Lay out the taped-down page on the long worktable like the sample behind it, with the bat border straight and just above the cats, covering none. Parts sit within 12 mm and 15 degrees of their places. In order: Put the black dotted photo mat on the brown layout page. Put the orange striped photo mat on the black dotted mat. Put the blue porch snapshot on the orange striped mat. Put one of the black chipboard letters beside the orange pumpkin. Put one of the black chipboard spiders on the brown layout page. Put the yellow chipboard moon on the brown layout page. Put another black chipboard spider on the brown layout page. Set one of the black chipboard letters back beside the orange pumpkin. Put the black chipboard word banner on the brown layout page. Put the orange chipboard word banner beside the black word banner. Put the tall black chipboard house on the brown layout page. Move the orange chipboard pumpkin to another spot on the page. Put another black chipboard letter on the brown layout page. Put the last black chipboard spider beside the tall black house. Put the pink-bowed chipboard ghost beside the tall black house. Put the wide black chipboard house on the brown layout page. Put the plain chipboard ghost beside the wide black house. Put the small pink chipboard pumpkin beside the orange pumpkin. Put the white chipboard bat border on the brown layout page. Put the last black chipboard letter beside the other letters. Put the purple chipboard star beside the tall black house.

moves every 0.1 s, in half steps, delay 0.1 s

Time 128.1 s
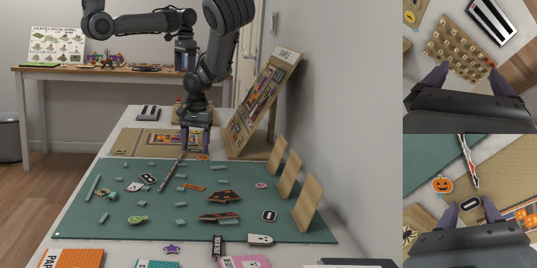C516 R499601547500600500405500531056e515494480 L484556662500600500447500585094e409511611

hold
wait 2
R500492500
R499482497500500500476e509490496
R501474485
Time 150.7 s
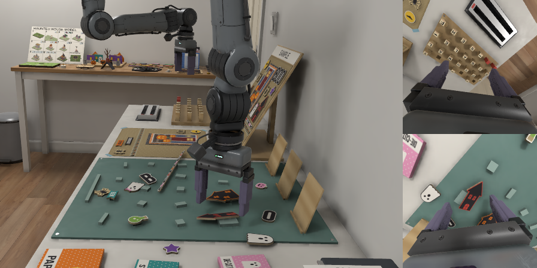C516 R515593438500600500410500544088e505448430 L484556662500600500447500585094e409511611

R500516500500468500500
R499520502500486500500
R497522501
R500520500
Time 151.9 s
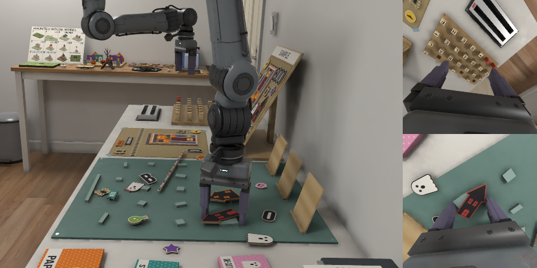C516 R516600438501600500403501524069e503456431 L484556662500600500447500585094e409511611

R489500499
R489492499
R488480501
R489466499
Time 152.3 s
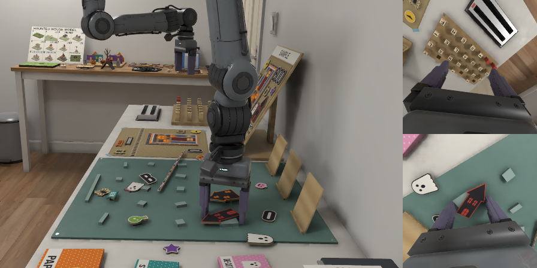C516 R516599438501600501403501524069e503455431 L484556662500600500447500585094e409511611

R491460496
R501474498
hold
hold
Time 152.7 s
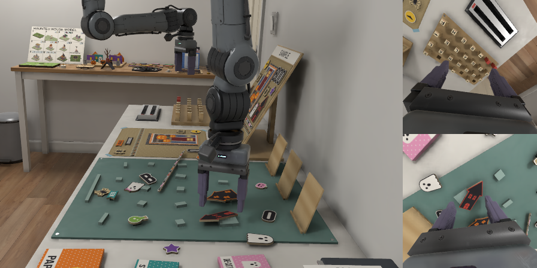C516 R515592438500600500403500524068e506448430 L484556662500600500447500585094e409511611

hold
hold
hold
R500500500498508499480
R502500501495522497500
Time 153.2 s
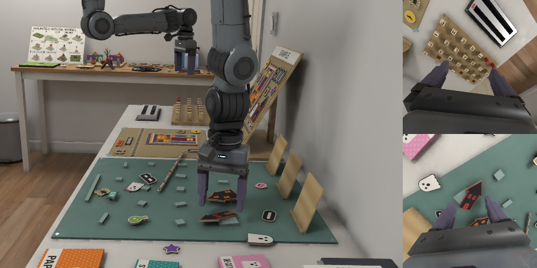C516 R515593438500600500403500525068e506448430 L484556662500600500447500585094e409511611

R499502502488540496500
R499502502485556495500
R498500504485562495500
R499500502485560495500
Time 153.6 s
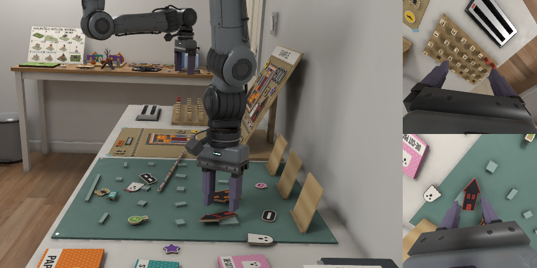C516 R515593438502600491417507556048e505449430 L484556662500600500447500585094e409511611

R499502502489546495500
R499504502493528496500
R499512497496512500500
R500522496
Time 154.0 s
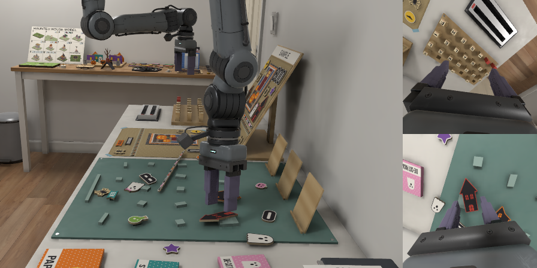C516 R514593439501598483438514577048e504451430 L484556662500600500447500585094e409511611

R499522497
R499516497
R501510498
R500506500500500500484
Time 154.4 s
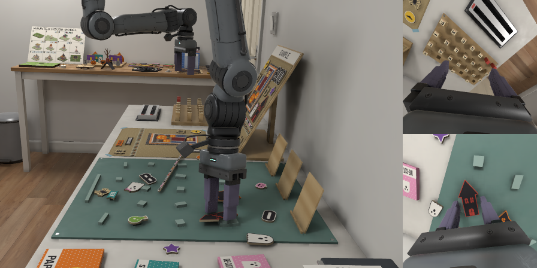C516 R514598438501598482438514577048e502456431 L484556662500600500447500585094e409511611

R500504500
hold
hold
hold
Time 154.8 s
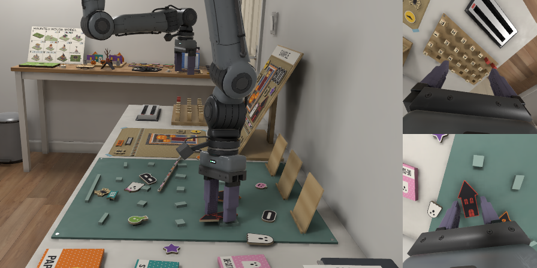C516 R514598438501598482438514577046e501457431 L484556662500600500447500585094e409511611

hold
R501498498503500499500
R502490501507500499500
R501480503511500501500
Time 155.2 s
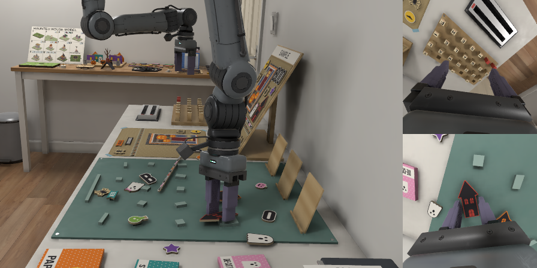C516 R514598438501599484438513577040e501457431 L484556662500600500447500585094e409511611

R500474504515500501500
R499472506520500501500
R498478504517500502500
R499484502511500501500
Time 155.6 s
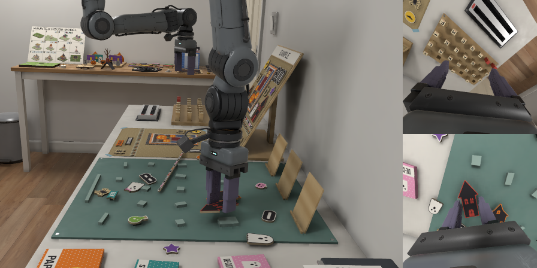C516 R514592439500600496438503578040e504449429 L484556662500600500447500585094e409511611

R499492502506500501500
hold
hold
hold
R495498513500490500500
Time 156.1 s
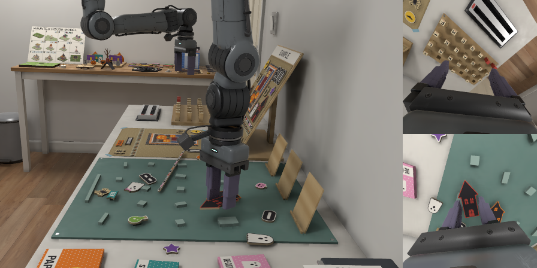C516 R514591439500600500438500578040e506446429 L484556662500600500447500585094e409511611

R486498531501478498500
R473498558501460498500
R461500581500442500500
R457502599500430500500
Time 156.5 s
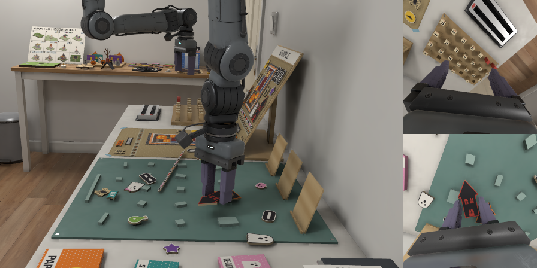C516 R510590448500600500421500561040e505448429 L484556662500600500447500585094e409511611

R452500608500424500500
R449500611500422500500
R451500610500420500500e488550514
R451500610500420500500e488556519
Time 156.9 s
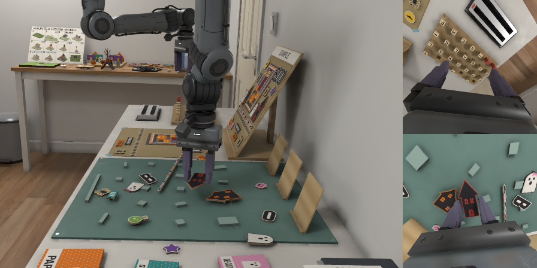C516 R501591469500600500401500515040e503454430 L484556662500600500447500585094e409511611

R451500610500422500500e484562523
R450500609500422500500
R451500610500420500500
R451500610500420500500
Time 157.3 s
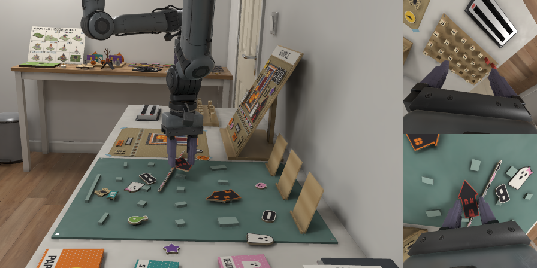C516 R490590494500600500411500455040e500467436 L484556662500600500447500585094e409511611

R451502610500422500500
R451506610500422500500
R450512609500422500500
R453518602500426500500
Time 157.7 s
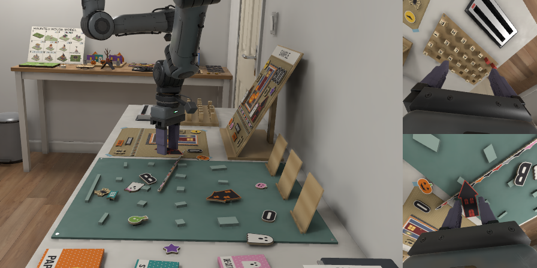C516 R479591518500600500453500412040e497484448 L484556662500600500447500585094e409511611

R459522589500434500500
R472524564500452500500
R483526538500472500500
R492524516499488502500
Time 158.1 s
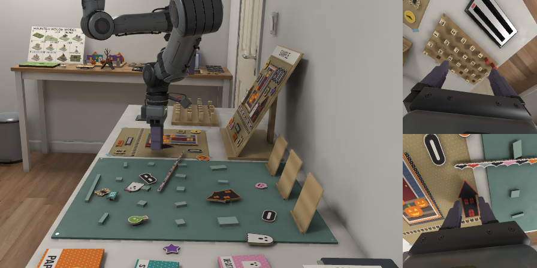C516 R470596538501600500500500400040e497497465 L484556662500600500447500585094e409511611

R498518504
R501512498
R500508500500500500510
R499504502500500500506
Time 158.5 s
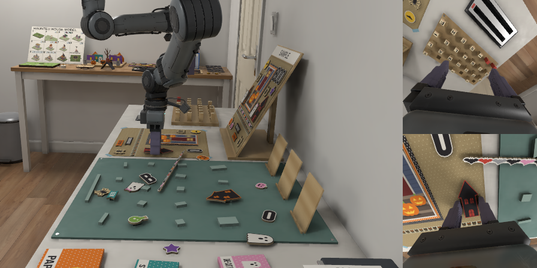C516 R469600540500600500505500400040e497499469 L484556662500600500447500585094e409511611

hold
hold
hold
hold
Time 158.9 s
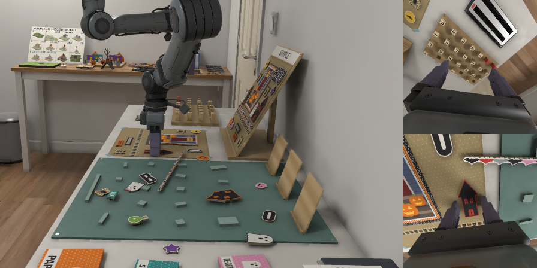C516 R469601540500600500505500400049e497499470 L484556662500600500447500585094e409511611

hold
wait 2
R501492498
R501482498
R500472500
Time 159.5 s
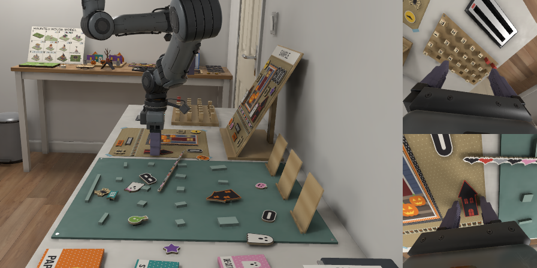C516 R469600540500600500505500400046e497499469 L484556662500600500447500585094e409511611

R500466500501502498504
R501472494497510496500
R505478487493520492500
R520472483491538487500
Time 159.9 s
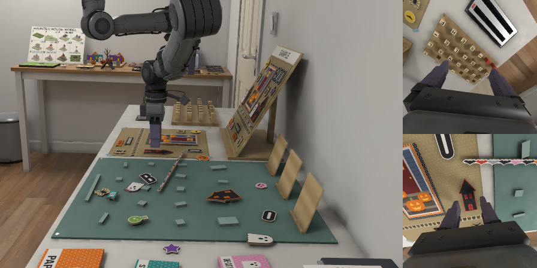C516 R469594539501600499502499400049e496497466 L484556662500600500447500585094e409511611

R541466480489556481500
R560472483490566479500
R571482493495570479500
R575492498501568485500
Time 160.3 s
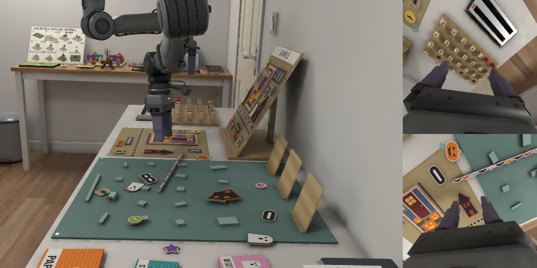C516 R477587536511599489463494407050e490497462 L484556662500600500447500585094e409511611

R576500500507566490500
R573510501513566496500
R569516501518562500500
R562522493520558505500
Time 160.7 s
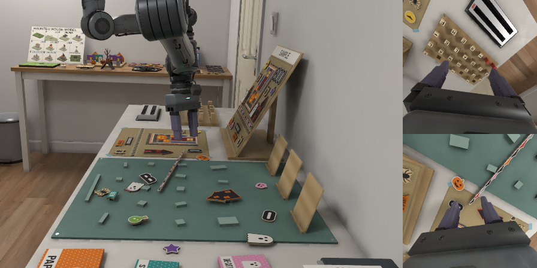C516 R494587536512598487421502439050e479499460 L484556662500600500447500585094e409511611

R549528487520550510500
R529524483517536511500
R513516487510522507500
R505508494504510504500
